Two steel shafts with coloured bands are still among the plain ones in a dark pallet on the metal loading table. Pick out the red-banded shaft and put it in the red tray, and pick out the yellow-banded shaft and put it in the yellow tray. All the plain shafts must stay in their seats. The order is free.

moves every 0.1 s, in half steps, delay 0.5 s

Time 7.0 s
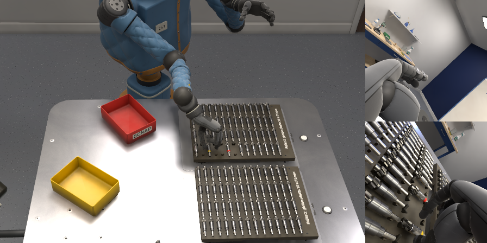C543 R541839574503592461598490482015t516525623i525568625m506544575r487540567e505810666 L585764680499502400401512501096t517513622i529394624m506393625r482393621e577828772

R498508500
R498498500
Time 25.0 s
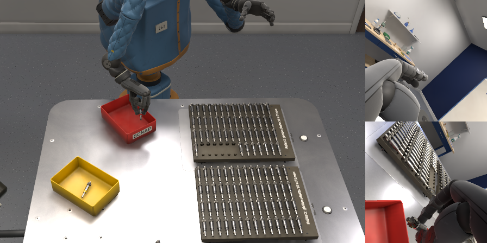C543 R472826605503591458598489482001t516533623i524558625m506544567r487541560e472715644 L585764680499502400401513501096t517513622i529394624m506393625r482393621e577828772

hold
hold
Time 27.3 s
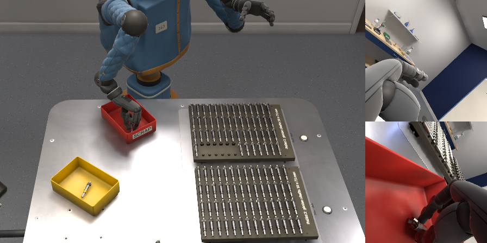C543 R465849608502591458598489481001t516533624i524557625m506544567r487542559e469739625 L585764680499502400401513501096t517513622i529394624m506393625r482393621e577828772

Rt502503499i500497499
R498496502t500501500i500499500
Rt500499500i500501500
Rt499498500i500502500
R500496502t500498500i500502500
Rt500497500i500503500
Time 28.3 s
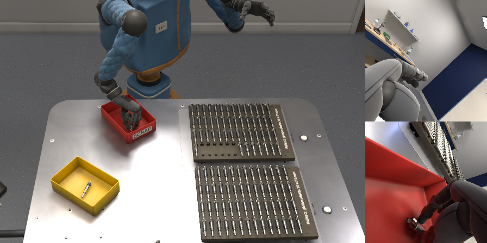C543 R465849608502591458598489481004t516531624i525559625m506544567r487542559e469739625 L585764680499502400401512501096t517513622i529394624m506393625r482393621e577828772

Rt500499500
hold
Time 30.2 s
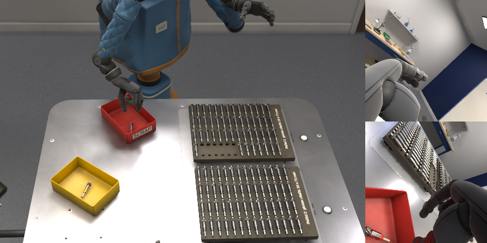C543 R466819605502591458598489481018t517522623i526570625m506544574r487540566e471710648 L585764680499502400401513501096t517513622i529394624m506393625r482393621e577828772

hold
hold
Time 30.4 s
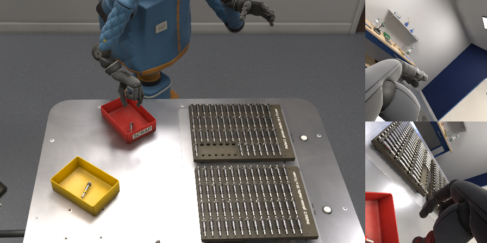C543 R466813603502591458598489482018t517522623i526570625m506544574r487540566e470708651 L585764680499502400401512501096t517513622i529394624m506393625r482393621e577828772

hold
hold
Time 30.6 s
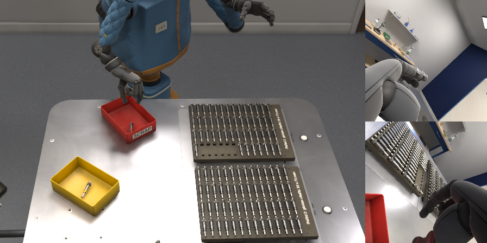C543 R467808601502591458598489482018t517522623i526570625m506544574r487540566e470705655 L585764680499502400401513501096t517513622i529394624m506393625r482393621e577828772

hold
hold
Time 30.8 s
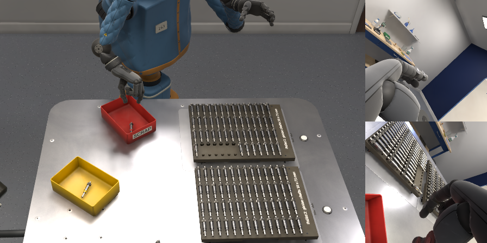C543 R467808601502591458598489481018t517522623i526570625m506544574r487540566e470705655 L585764680499502400401512501096t517513622i529394624m506393625r482393621e577828772

hold
hold
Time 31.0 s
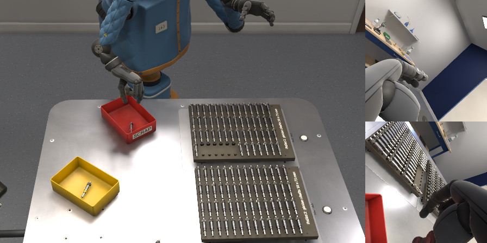C543 R467808601502591458598489481018t517522623i526570625m506544574r487540566e470705655 L585764680499502400401512501096t517513622i529394624m506393625r482393621e577828772

hold
hold
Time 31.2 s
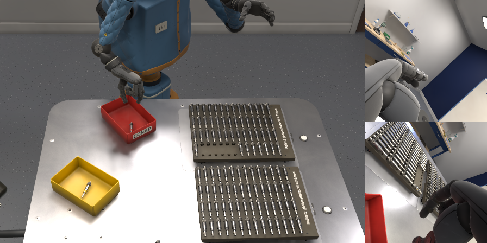C543 R467808601502591458598489481018t517522623i526570625m506544574r487540566e470705655 L585764680499502400401512501096t517513622i529394624m506393625r482393621e577828772

hold
hold
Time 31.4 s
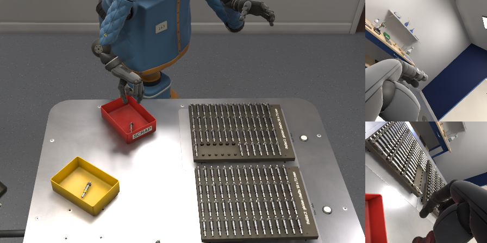C543 R467808601502591458598489481018t517522623i526570625m506544574r487540566e470705655 L585764680499502400401512501096t517513622i529394624m506393625r482393621e577828772

hold
hold
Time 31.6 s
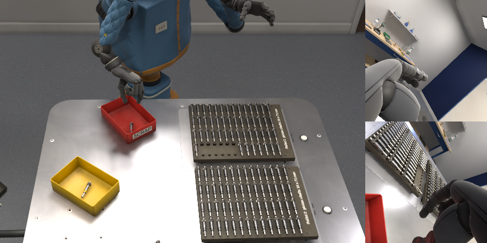C543 R467808601502591458598489481018t517522623i526570625m506544574r487540566e470705655 L585764680499502400401512501096t517513622i529394624m506393625r482393621e577828772

done
